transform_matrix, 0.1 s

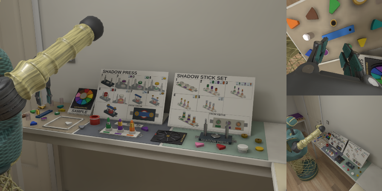R 469 312 95, -1 1 -100, 99 -15 -1, 47. Base. Camera -273 -1293 584, 67 69 -27, 71 -70 -1
matrix: 0.146 0.989 -0.009 0.469 0.989 -0.146 0.010 0.312 0.008 -0.011 -1.000 0.095; gripper: 0.047
base: 0.000 0.000 0.000

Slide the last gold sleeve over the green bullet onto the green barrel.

matrix: 0.089 0.996 -0.011 0.458 0.996 -0.089 0.010 0.357 0.009 -0.012 -1.000 0.084
